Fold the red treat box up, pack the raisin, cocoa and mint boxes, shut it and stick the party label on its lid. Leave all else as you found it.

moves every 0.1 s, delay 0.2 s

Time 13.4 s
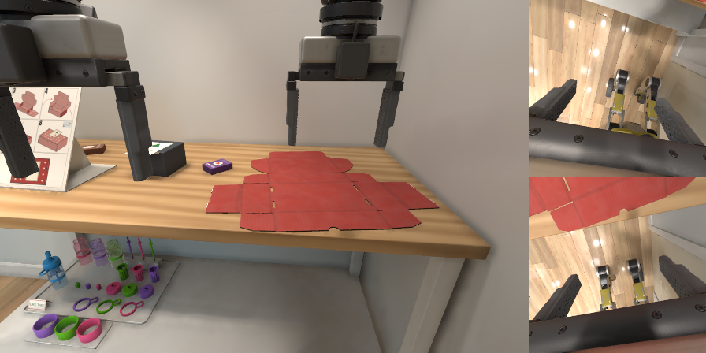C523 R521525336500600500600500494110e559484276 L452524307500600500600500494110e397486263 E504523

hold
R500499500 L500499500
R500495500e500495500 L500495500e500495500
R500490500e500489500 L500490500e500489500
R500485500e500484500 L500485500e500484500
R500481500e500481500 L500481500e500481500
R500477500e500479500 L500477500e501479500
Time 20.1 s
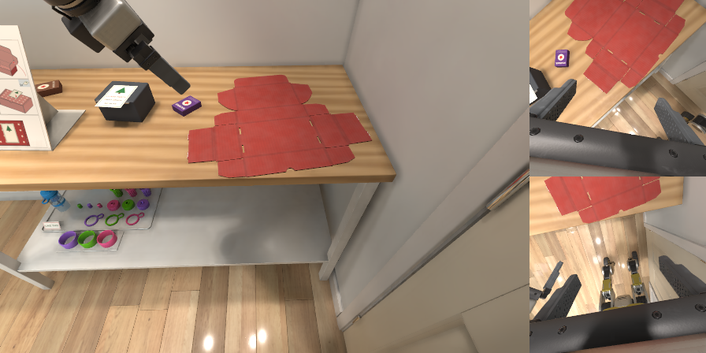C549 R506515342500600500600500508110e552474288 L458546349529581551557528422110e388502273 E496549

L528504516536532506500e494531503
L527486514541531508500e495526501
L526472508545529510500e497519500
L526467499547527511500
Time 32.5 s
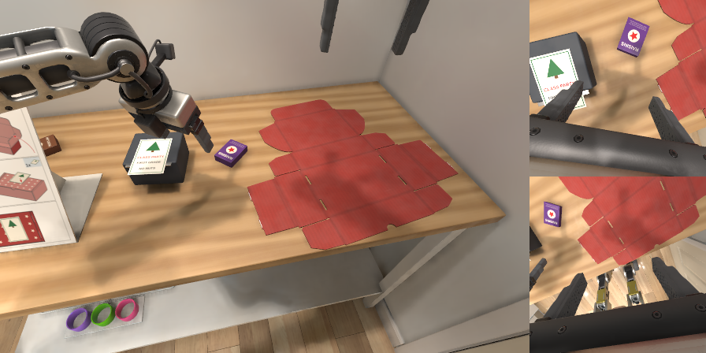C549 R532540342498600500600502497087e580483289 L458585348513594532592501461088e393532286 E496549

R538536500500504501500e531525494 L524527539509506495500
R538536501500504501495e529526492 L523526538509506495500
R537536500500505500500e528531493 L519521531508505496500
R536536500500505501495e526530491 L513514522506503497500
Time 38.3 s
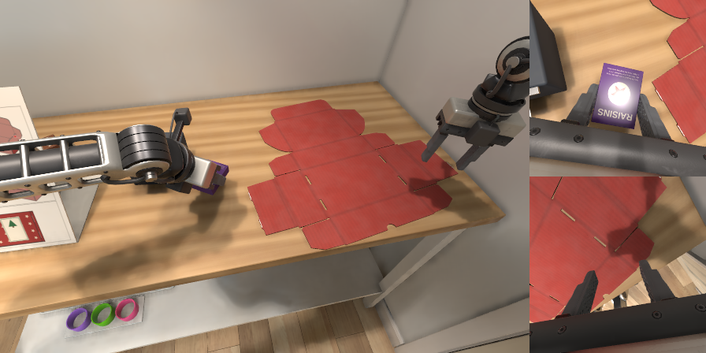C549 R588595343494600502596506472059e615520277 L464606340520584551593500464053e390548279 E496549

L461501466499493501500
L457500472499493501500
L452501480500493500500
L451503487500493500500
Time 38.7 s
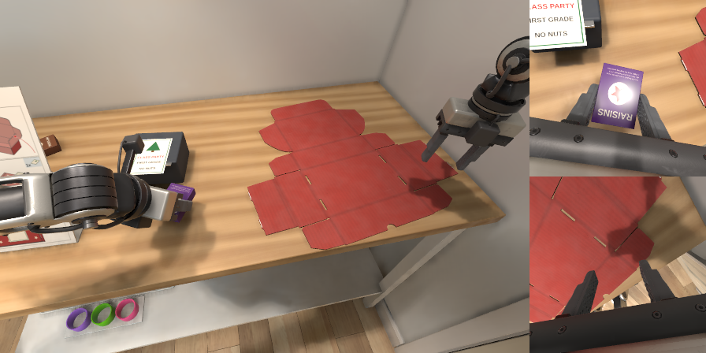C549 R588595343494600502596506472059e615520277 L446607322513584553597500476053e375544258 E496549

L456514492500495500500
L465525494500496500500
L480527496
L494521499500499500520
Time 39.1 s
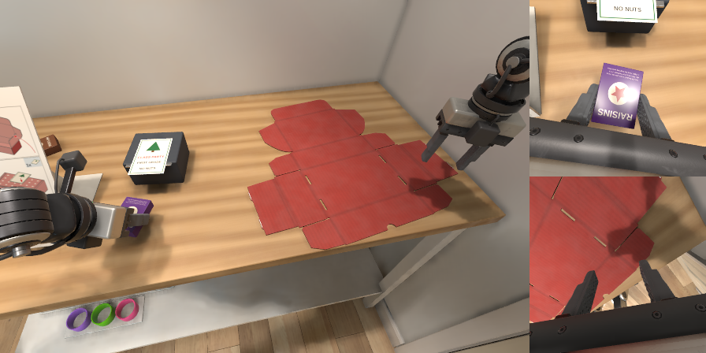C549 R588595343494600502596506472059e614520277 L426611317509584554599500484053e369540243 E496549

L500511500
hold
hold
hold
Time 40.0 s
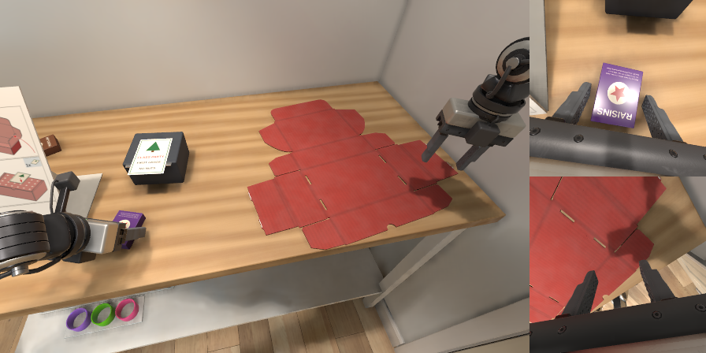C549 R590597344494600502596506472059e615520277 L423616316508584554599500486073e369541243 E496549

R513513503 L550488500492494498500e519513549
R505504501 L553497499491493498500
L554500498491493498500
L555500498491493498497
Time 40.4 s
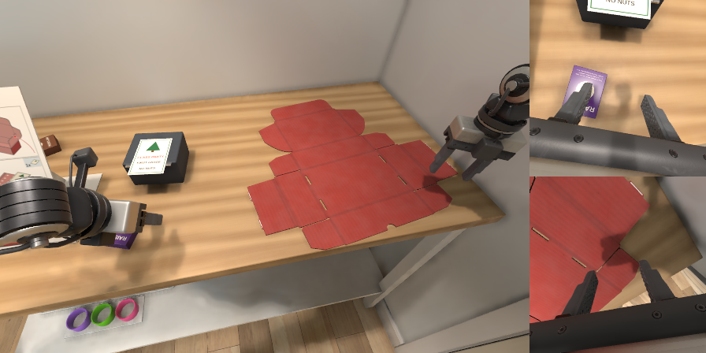C549 R599606345494600502596506473059e614524278 L441607316506589546600497494070e376545261 E496549

L555500499491493498500
L555500499491493498500
L555500498491493498500
L555500498491493498497
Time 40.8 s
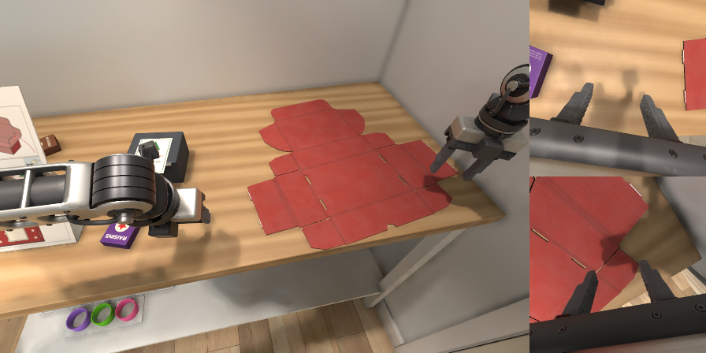C549 R599606345494600502596506472059e614524278 L462607315504594535600494504067e390551278 E496549

L555500498491493498500
L555499499492493498500
L555499498492493498500
L555499498491493498497
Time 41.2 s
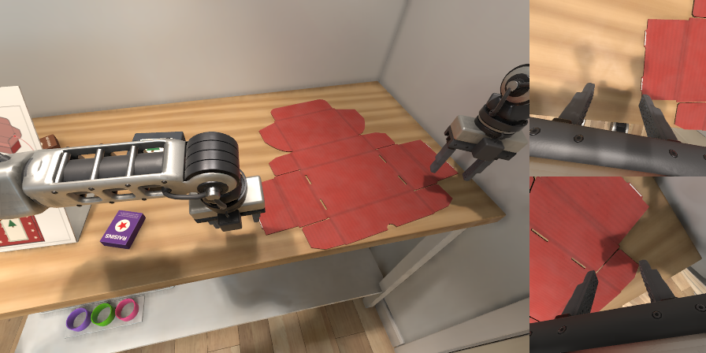C549 R599606345494600502596506472059e614524278 L486607315503598522598493516064e413555292 E496549

L555500498491493498500
L553500499492493497500
L543499499494495498500
L531499499496497498500
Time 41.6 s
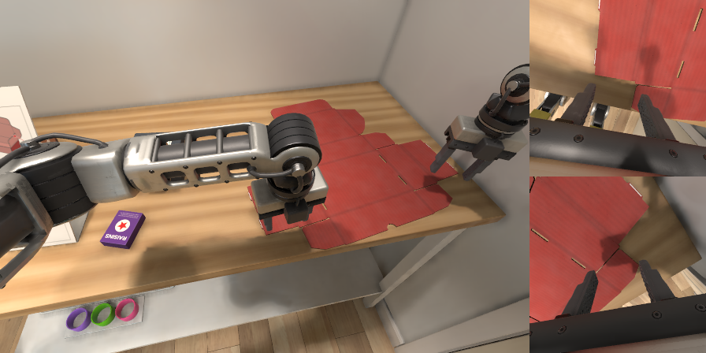C549 R599606345494600502596506472059e614524278 L513607314504600507595494529061e442557297 E496549

L516500500498498499500
hold
L500500500
hold
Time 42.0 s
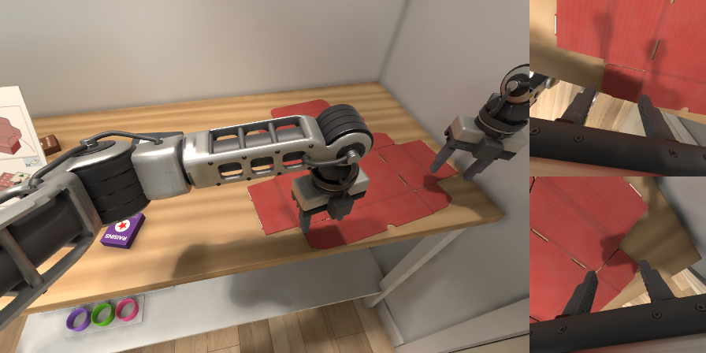C549 R599606345494600502596506472059e614524278 L524606314505600502594495534061e451556297 E496549

R500504500 L500504500
R500524500 L499524500e499513494
R500541499 L498542500e499521490
R500534499 L499534500
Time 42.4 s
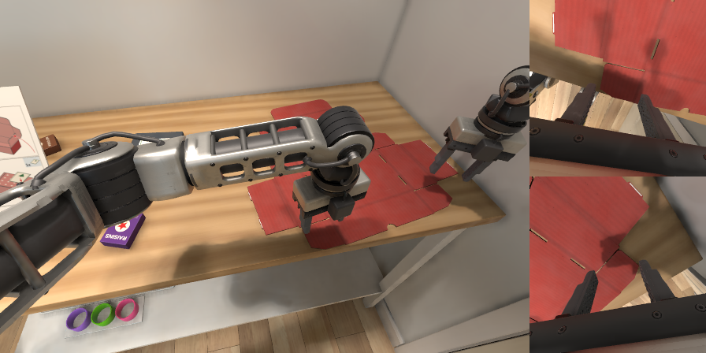C549 R599608346494600502596506472059e614524279 L524608314505600502594494534061e451556297 E496549

R499515499 L501515500
R495503498 L504503501
R491501497 L506502502
R487501494500498500500 L500502501500501499500
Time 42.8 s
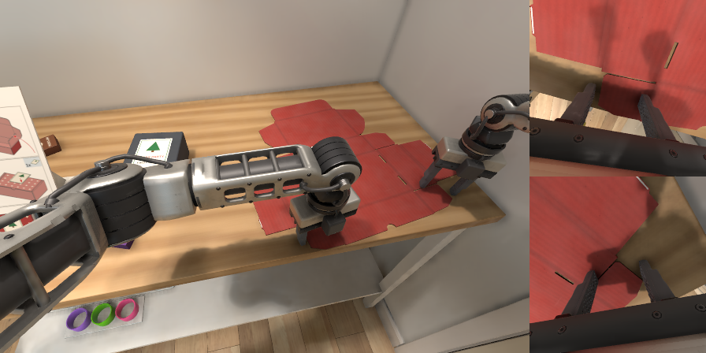C549 R599619345494600502596506472059e612529282 L524619314505600502594495534061e451562294 E496549

R482501490500496501500 L490502498500502498500
R474501484499494501500e504501493 L478502496501503498500
R467501480499493501500e505505491 L470502494501503499500
R464501479499493502500e505505492 L467502493500504499500
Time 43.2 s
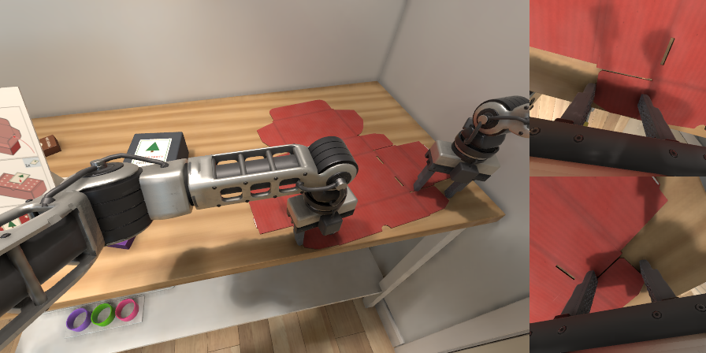C549 R592619341496600502598504478060e613528280 L519619313505600502595494532061e446563294 E496549

R465501479499492503500e503501496 L469502493500504499500
R465501479499492502500 L469502493500504499500
R464501479499493502500 L468502493500504500500
R464501479499492502500 L468502492500503500500
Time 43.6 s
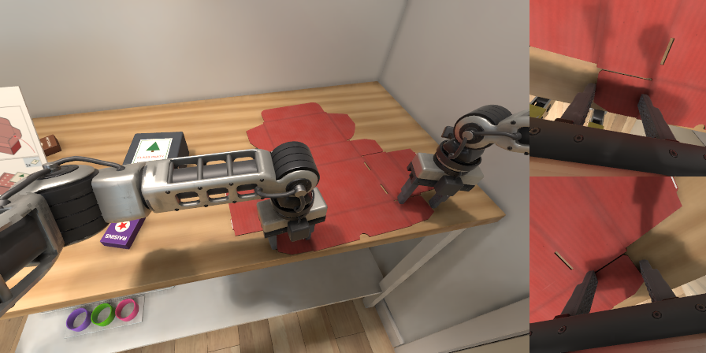C549 R580619333496600502599504490060e614529278 L506619310506600502596494526061e432563294 E496549

R465501479499492502500 L469502492500503499500
R464501479499492502500 L468502492500504499500
R464501478499492502500 L468502493500504499500
R464501478499492502500 L468502493500504499500
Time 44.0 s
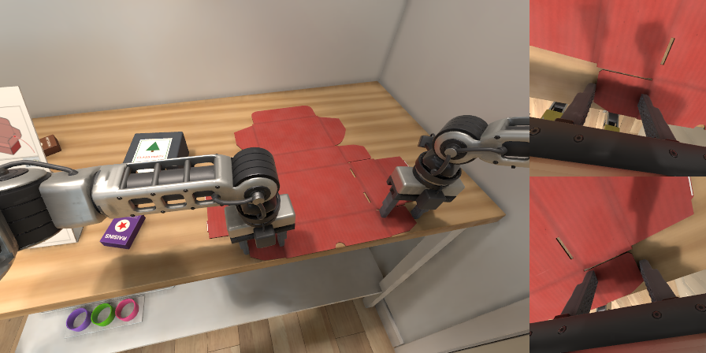C549 R567619325496600501600504502060e613529280 L492619307505600501598494521061e418562291 E496549

R466501480499492502500 L470502493500504499500
R472501483499493502500 L475502494500503500500
R479501487499495502500 L481502496
R489501493 L487502497
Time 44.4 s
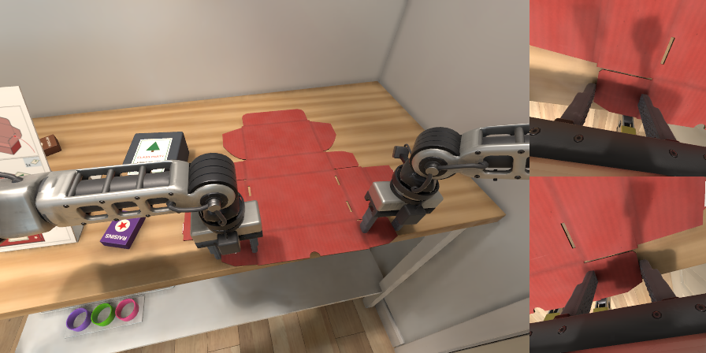C549 R555619317496600500599504513060e611530283 L480619304506600501599494516060e407560286 E496549

R498499498 L490500498
R501487500e505493495 L492489500
R501474505e504487495 L496476504e496491502
R498471520 L497471520e500488506
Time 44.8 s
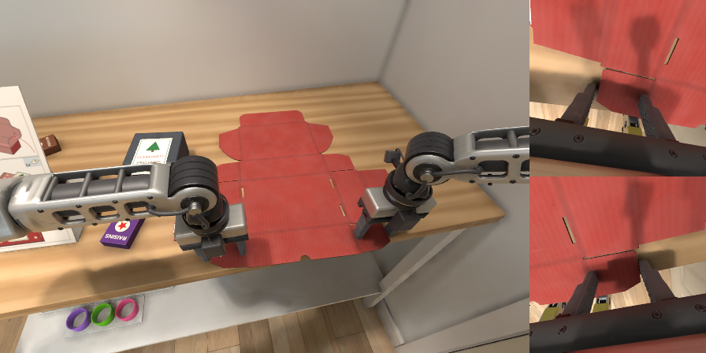C549 R553617315494600499599506515059e611529283 L475618303506600501599494516061e403559284 E496549

R495476537 L495475537
R493486549 L493485548
R492494552 L492494552
R492498553 L492497554
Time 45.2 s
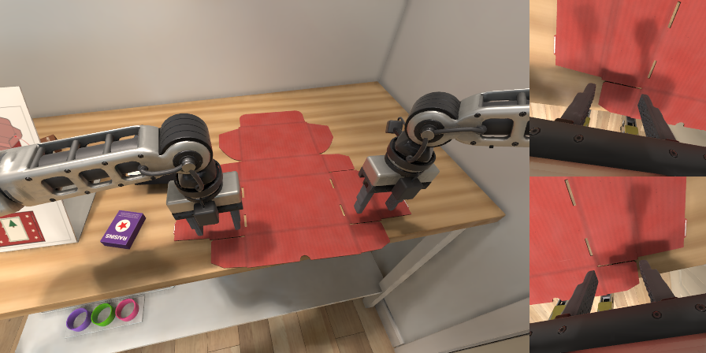C549 R551608326494600499599506515059e609525285 L474608314506600501599494516061e403555287 E496549

R492498554 L492497554
R492499554 L492499554
R493498553 L492499552
R495499543 L493499543
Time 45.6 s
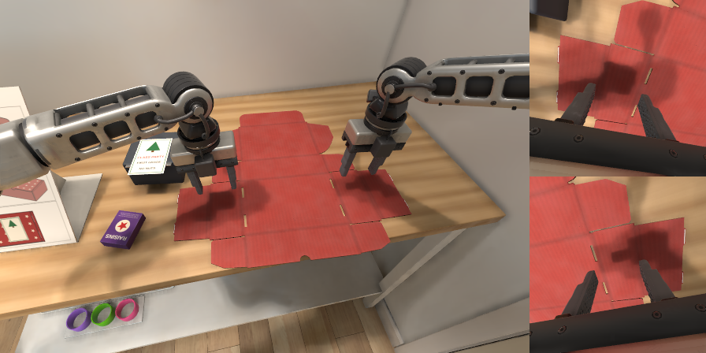C549 R547606352494600498599506515059e593527300 L470607340506600500599494516061e411550293 E496549

R496499531 L495499530
R498499516 L498499516
R500500505
hold
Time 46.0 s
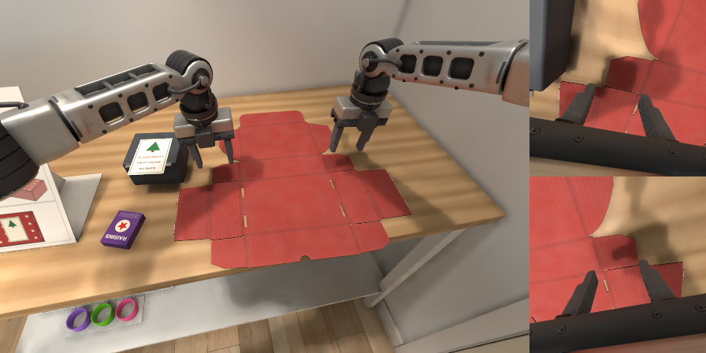C549 R545606366494600498599507515059e582530305 L467606354506600500599494516061e418548297 E496549

hold
R502513500e498504501 L501514502500501500500
R504526500500501500500e496511501 L502526504500502500500
R505530500500502500500e496515501 L503530504500502500500
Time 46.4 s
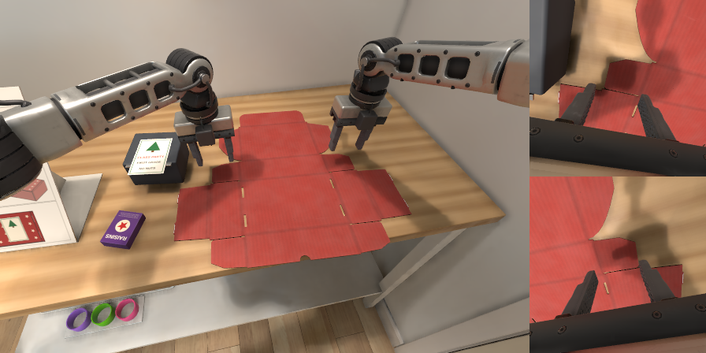C549 R545606366494600499599506515059e581531306 L467606354506600501599494516061e419547297 E496549

R504526500e496512500 L503526503
R502518500e497509499 L502519501
R500509500 L502509501
R496504499 L505503501
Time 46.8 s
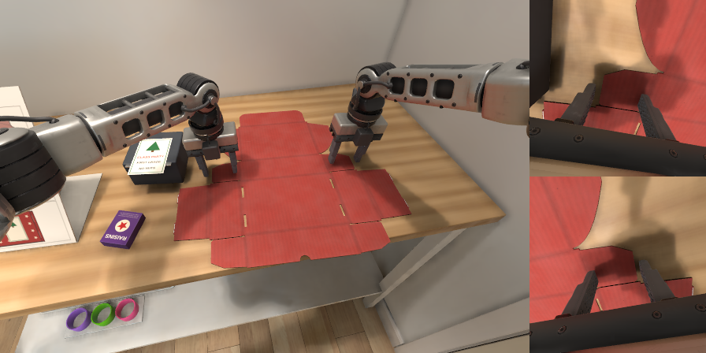C549 R547619366494600499599506513059e579537306 L469619356506600501599494514061e425553297 E496549

R492501499 L508502501
R492500500 L509501501
R495498500500500500500 L508499501500501499500
R496493500501500497500 L507494501500501502500
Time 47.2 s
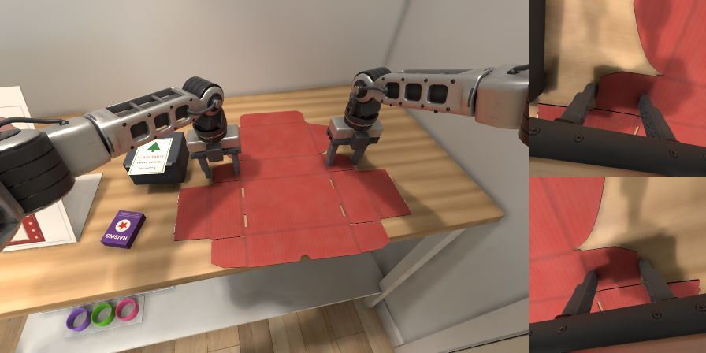C549 R545619366494600499599506513059e578537307 L470619356505600501599495514061e427553298 E496549

R494487500501500494500 L508487501499500505500
R488480499501500493500 L511479500499500507500
R487477498501500494500 L513476501500500506500
R498486499500500500500 L502485499500501499500
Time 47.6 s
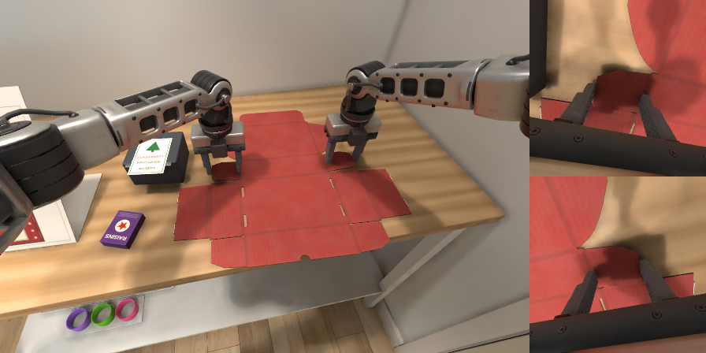C549 R545616366502600500599498513060e577534307 L471616357498600499599502514062e430551299 E496549

R512498501499500506500 L488497498501501493500
R514502502499500506500 L486502499
R506500501 L495500499
hold
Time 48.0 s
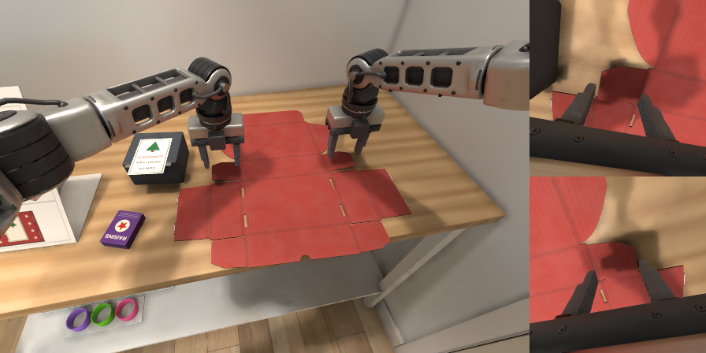C549 R547611366501600500599499513059e579531306 L469611356499600500599501513061e426548299 E496549

hold
R501516500500500503500 L499516500500499497500
R501528501499500506500 L499529500500499494500
R498522500499500505500 L503522500500500495500
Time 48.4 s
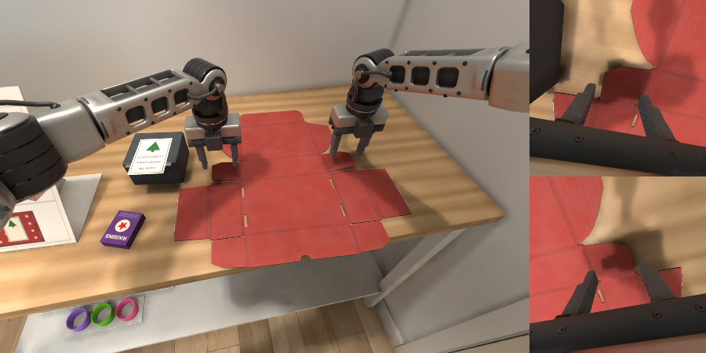C549 R547612366499600500599501513059e579531307 L469612356500600500599500513061e426548299 E496549

R492506500500500503500 L507505501501500496500
R491493499500500504500 L508493501501500495500
R492485499499500506500 L507486501501500494500
R490479499499499507500 L510480502501500493500
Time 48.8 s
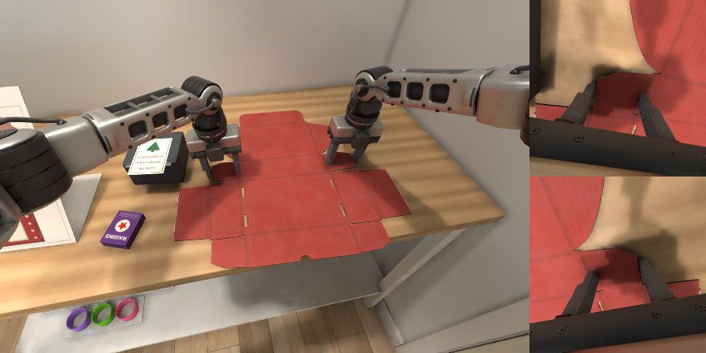C549 R545619366493600499599507513059e578537306 L471619356508600501599492514061e426552297 E496549

R486478498499499507500 L515477501501501493500
R481479497499500507500 L520478502501501494500
R477482496499500507500 L524481502501500494500
R475485497499500506500 L525485503501500493500
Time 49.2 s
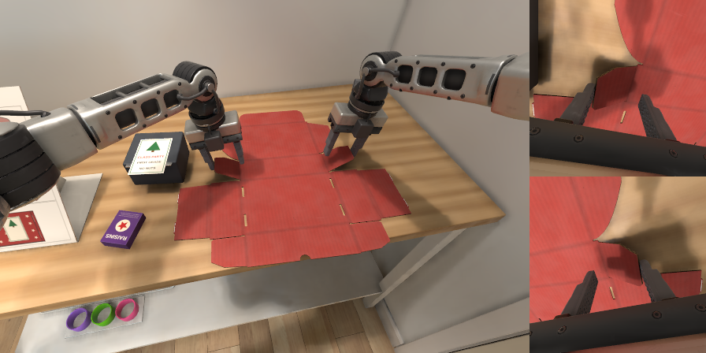C549 R542610366484599498598516513060e581534306 L474610357516599502598484513061e423550297 E496549

R475488497499500507489 L525488503501500493487
R476493497499500507500 L523493503501500493500
R480499497499500507476e496501502 L522499503501500493471
R482506497 L518507502
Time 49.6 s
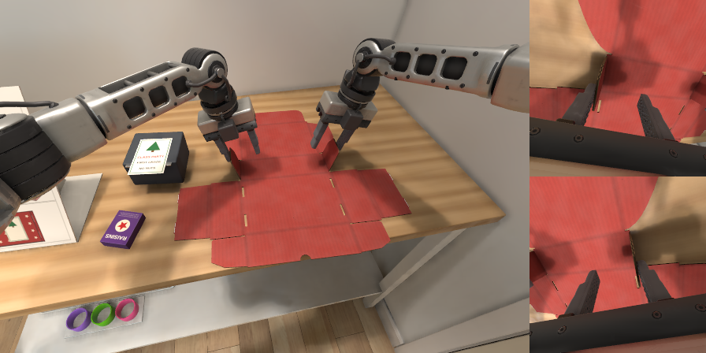C549 R530604364473596496595527513048e580533306 L486604358527596504595473513048e427549299 E496549

R485513498500500501490 L515513502500500499490
R487519498500500500500 L513518502
R488522499 L512521502
R490522499 L510522501
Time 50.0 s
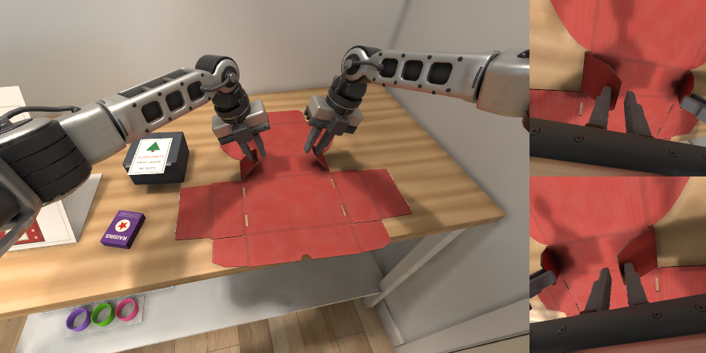C549 R523609363470595496594531513020e577535307 L493609359530595504594470513020e434551299 E496549

R492520499 L507520501
R496513500 L504513501
R499503500 L502503500
R500486499 L501486499
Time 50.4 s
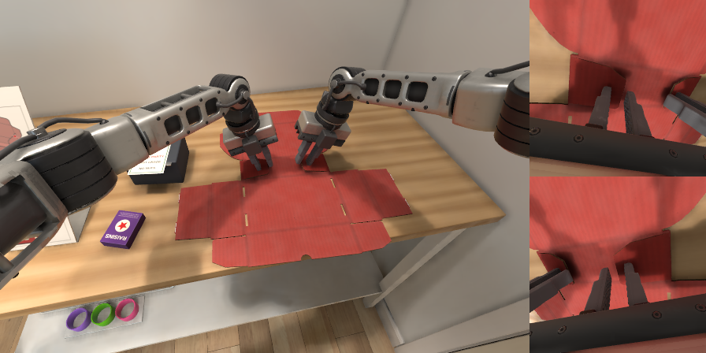C549 R520616363470595496594531513020e574539308 L496616360530595504594470513020e439553299 E496549

R502470496500500499512 L499470496500500500511
R510464484501500496500 L494465483500500503500
R519472472501500493522 L488472468499500507524e469495498
R529486466501500492500 L480486460498500509500
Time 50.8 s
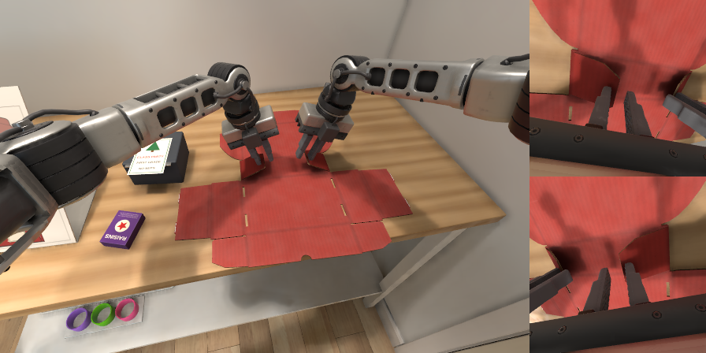C549 R520608361471596497595529513032e576536307 L496608358529595504595470513031e436551299 E496549

R537498467500500491506 L473498459498500509506
R544505476500500492500e530490481 L463506466498500508500
R549509486500500494504e527494481 L456509473498500506504
R551511493500500496500 L452511479499500505500
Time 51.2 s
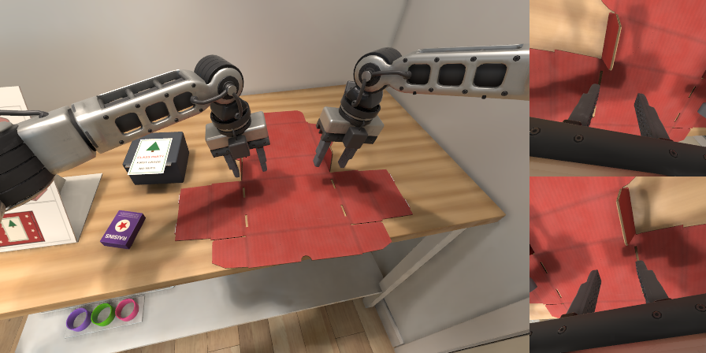C549 R534603348483599498598517513050e590527301 L487603342517598503598483513050e422550297 E496549

R551511495500500496504 L451512481499500505504
R551512495500500495500 L452512483499500504500
R548514495500500496500 L455514484499500504500
R536521497500500497500 L466521488499500503500
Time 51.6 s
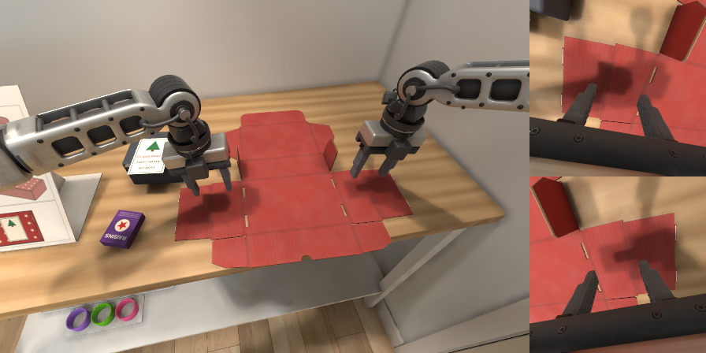C549 R556607344490599499599510513058e602526293 L466607332510600502599490513058e405551289 E496549

R522525498 L479525492499500502500
R510517499500500499500 L490517497
R503505500501500499503 L497506499500500500503
hold
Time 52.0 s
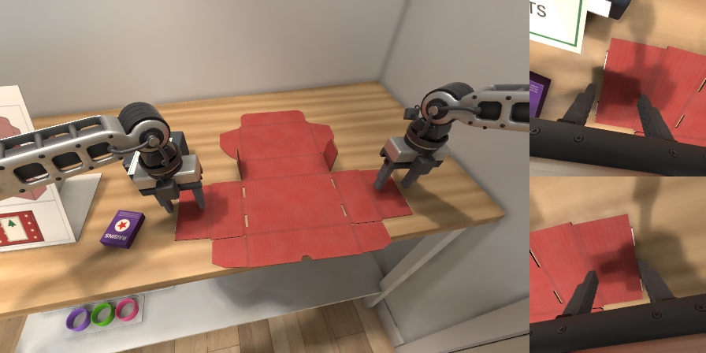C549 R570616343493600499599507513058e607530288 L453616327506600501599494514058e395553281 E496549

hold
hold
hold
R500504499 L502503501
R500507499 L503506501
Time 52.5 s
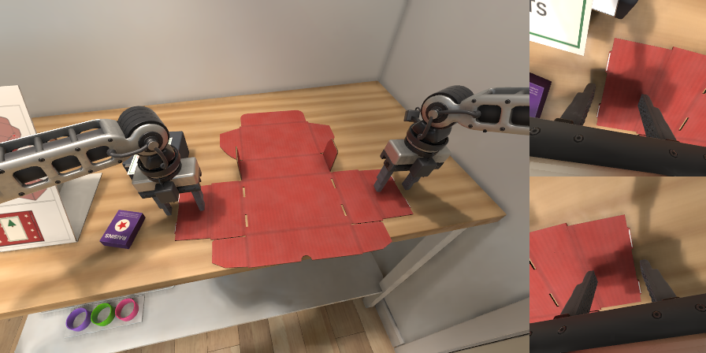C549 R570616343494600500599506513061e607530288 L453617327506600501599494514061e394553281 E496549

R500508499 L503507500
R499506499 L503506500500501500500
R496503499 L505504501
R492502499 L508502501
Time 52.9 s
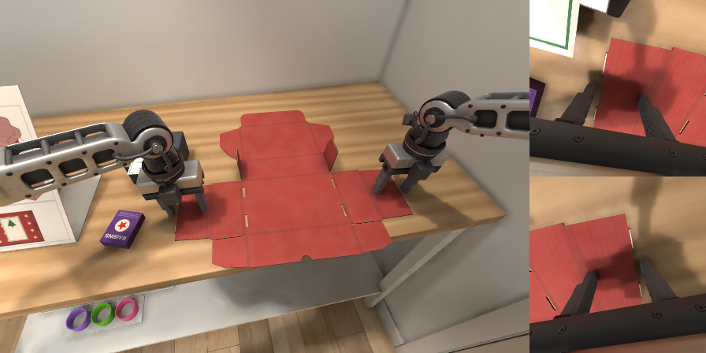C549 R570619343494600500599506513061e606531288 L454619328506600501599494513061e396554282 E496549

R492501499e496497505 L509501501500500499497
R493498499499500500497 L508499501500500500500
R493493499500500498500 L507494501500500502500
R491487500501500496500 L508488501500500504500
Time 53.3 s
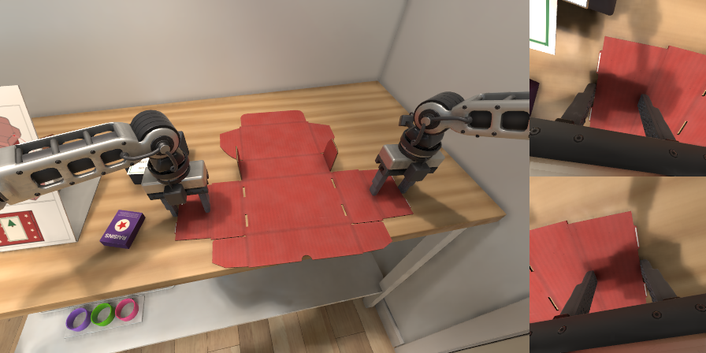C549 R569619342496600499599504513060e605529289 L456619328504600500599496513060e398554283 E496549

R487482499501500495500 L512482501500501505500
R483479499501499495500 L517478502499501504500
R479481498 L522479502500501501500
R480486498 L521485502
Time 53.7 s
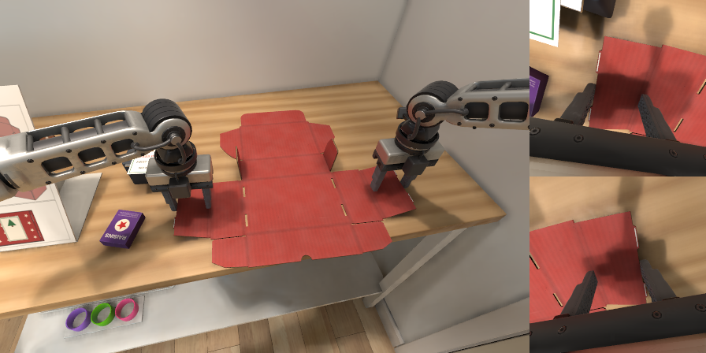C549 R567613342505600501599495512061e604527290 L457613328495600499599505513061e400552286 E496549

R500499501499500506500 L500499499501501494500
R522511503499499508500 L479511497501500492500
R522510503500500506500 L479510497500500494500
R509502501500500503500 L491502499
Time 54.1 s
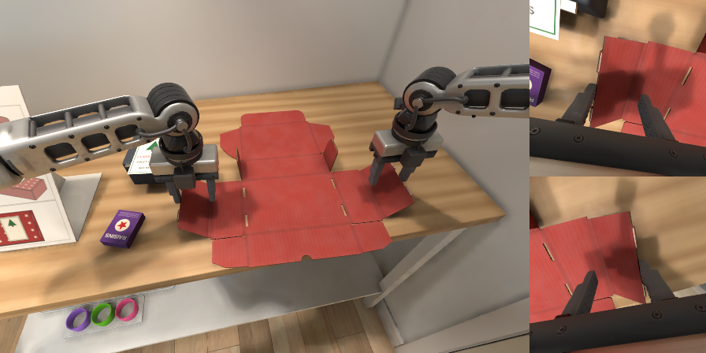C549 R568610342503600500599498513059e605525289 L456610328497600500599503513059e399550286 E496549

L499500500500500499500
hold
R500503500 L500502500
R501516500500500503500 L499515499500500497500
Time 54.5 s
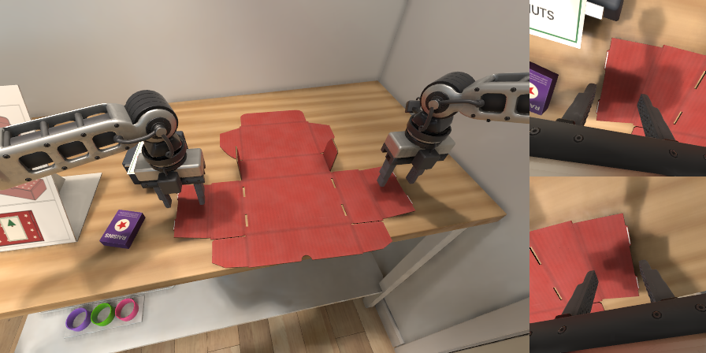C549 R570611343500600500599500513059e607526288 L454611328500600500599500513059e397550284 E496549

R500527500499500505500 L499527499501500495500
R496520500499500504500 L504521501501500496500
R492506500500500502500 L508507502500500497500
R491494499500500502500 L510495501500500498500
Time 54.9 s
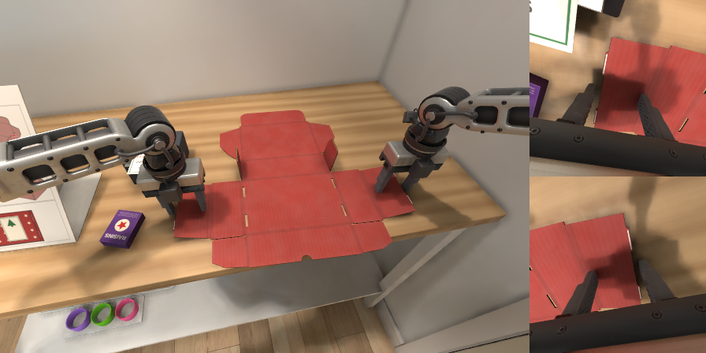C549 R570618342495600499599505513059e606529288 L454618327504600500599496513059e396553282 E496549

R491488498 L509488501
R488482498500500502500 L512481501501500498500
R484479498500500503500e501489499 L516478501501500496500e501497502
R480480497500499504500 L521479502e507494507
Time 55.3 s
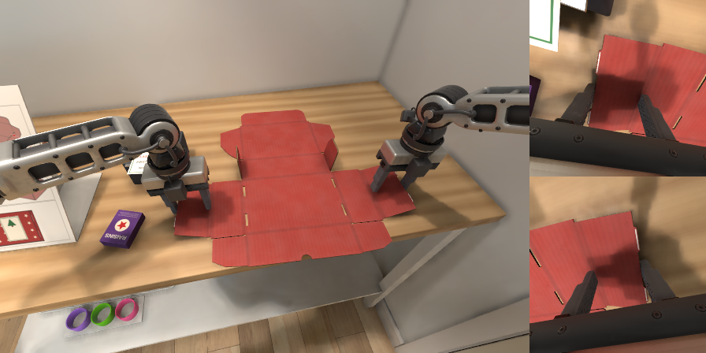C549 R567614342494600499599506512060e606528288 L457614328506600501599494514061e397553284 E496549

R476483497499499504500 L525483502500501496500
R472487497499500504500 L529487503500501496500
R474491497 L527490503
R492501499500500499500 L508500501500500501500
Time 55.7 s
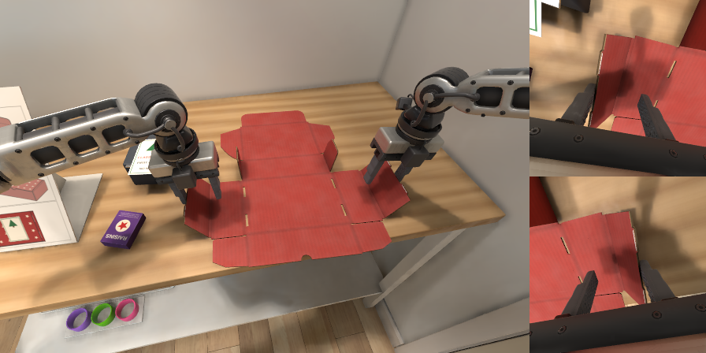C549 R558606341490599499599510513059e605525289 L466607329510600501599490513059e401551287 E496549

R515512502501500495500 L486512498500500504500
R527520503 L473521497500500504500
R528523503 L471523496
R526519502 L474518497
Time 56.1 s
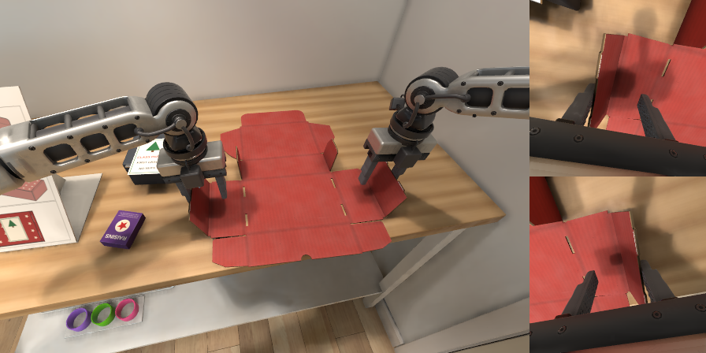C549 R560609342494600500599506513059e604526290 L465609329506600501599494513059e403551288 E496549

R522510500 L479510495
R516497484 L489498481
R509488467 L499488465
R505488457 L506488457
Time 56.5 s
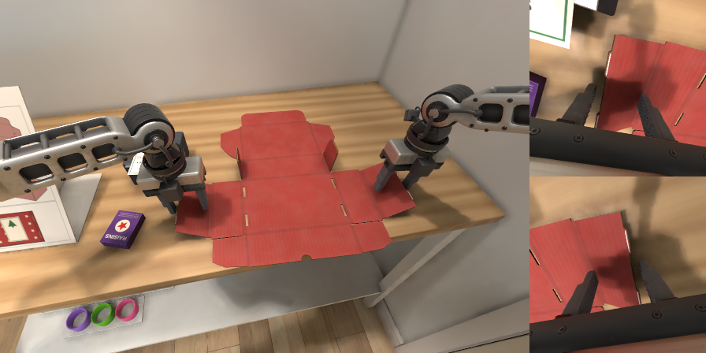C549 R570615341494600499599507513059e607529287 L454616326506600501599494513059e396553282 E496549

R501494455 L510494456
R493498459e513497477 L517498462e496502496
R484500465 L524499470e509508505
R470500478 L535500486
